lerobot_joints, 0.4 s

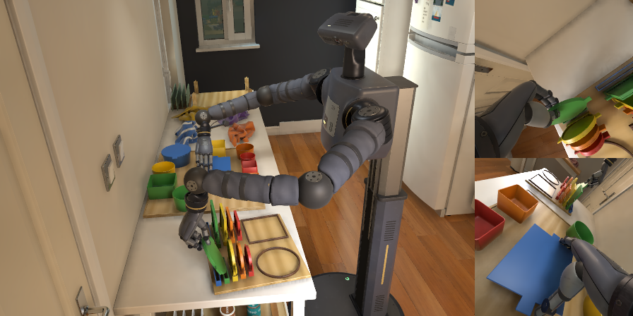R joints 60 51 -68 68 110 -71 -81, 558 -306 62, 0 -1 -100, 6 100 -1, 96, tips 16 -28 114, 21 122 114, 3 120 117, -13 120 114, -28 111 97. L joints 75 45 -76 72 75 -84 28, 595 321 139, -49 -1 -87, -87 -5 49, 0, tips 14 -42 124, 24 -53 125, 5 -53 125, -10 -43 56, -22 -41 51. Torso joints 782. Base. Camera 564 1279 894, -7 -89 -45, -99 11 -5
{"right_j1.pos": 59.6, "right_j2.pos": 50.5, "right_j3.pos": -68.3, "right_j4.pos": 67.6, "right_j5.pos": 109.7, "right_j6.pos": -71.5, "right_j7.pos": -80.9, "right_grip.pos": 100, "right_thumb_x.pos": 16.0, "right_thumb_y.pos": -27.9, "right_thumb_z.pos": 113.6, "right_index_x.pos": 20.9, "right_index_y.pos": 121.8, "right_index_z.pos": 114.1, "right_middle_x.pos": 3.4, "right_middle_y.pos": 120.3, "right_middle_z.pos": 116.7, "right_ring_x.pos": -13.0, "right_ring_y.pos": 120.4, "right_ring_z.pos": 113.7, "right_little_x.pos": -28.4, "right_little_y.pos": 110.8, "right_little_z.pos": 97.2, "left_j1.pos": 75.0, "left_j2.pos": 45.5, "left_j3.pos": -75.5, "left_j4.pos": 71.8, "left_j5.pos": 74.6, "left_j6.pos": -83.5, "left_j7.pos": 28.0, "left_grip.pos": 0, "left_thumb_x.pos": 14.1, "left_thumb_y.pos": -41.7, "left_thumb_z.pos": 123.6, "left_index_x.pos": 23.7, "left_index_y.pos": -53.4, "left_index_z.pos": 124.7, "left_middle_x.pos": 5.5, "left_middle_y.pos": -53.1, "left_middle_z.pos": 124.9, "left_ring_x.pos": -10.0, "left_ring_y.pos": -42.8, "left_ring_z.pos": 55.7, "left_little_x.pos": -21.7, "left_little_y.pos": -41.3, "left_little_z.pos": 50.7, "t1.pos": 781.7, "forward.pos": 0.0, "left.pos": 0.0, "turn_left.pos": 0.0}

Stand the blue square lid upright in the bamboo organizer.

{"right_j1.pos": 57.4, "right_j2.pos": 48.9, "right_j3.pos": -69.4, "right_j4.pos": 80.5, "right_j5.pos": 104.6, "right_j6.pos": -64.3, "right_j7.pos": -67.8, "right_grip.pos": 100, "right_thumb_x.pos": 14.3, "right_thumb_y.pos": -25.9, "right_thumb_z.pos": 113.7, "right_index_x.pos": 21.1, "right_index_y.pos": 108.8, "right_index_z.pos": 120.3, "right_middle_x.pos": 4.4, "right_middle_y.pos": 112.3, "right_middle_z.pos": 118.7, "right_ring_x.pos": -12.3, "right_ring_y.pos": 115.1, "right_ring_z.pos": 115.9, "right_little_x.pos": -28.3, "right_little_y.pos": 111.1, "right_little_z.pos": 96.8, "left_j1.pos": 71.4, "left_j2.pos": 55.2, "left_j3.pos": -74.6, "left_j4.pos": 90.9, "left_j5.pos": 64.6, "left_j6.pos": -74.0, "left_j7.pos": 40.5, "left_grip.pos": 0, "left_thumb_x.pos": 19.9, "left_thumb_y.pos": -81.1, "left_thumb_z.pos": 99.6, "left_index_x.pos": 19.0, "left_index_y.pos": -34.5, "left_index_z.pos": 115.2, "left_middle_x.pos": 4.6, "left_middle_y.pos": -31.3, "left_middle_z.pos": 111.7, "left_ring_x.pos": -10.1, "left_ring_y.pos": -43.1, "left_ring_z.pos": 55.5, "left_little_x.pos": -21.3, "left_little_y.pos": -41.3, "left_little_z.pos": 50.7, "t1.pos": 781.6, "forward.pos": 0.0, "left.pos": 0.0, "turn_left.pos": 0.0}
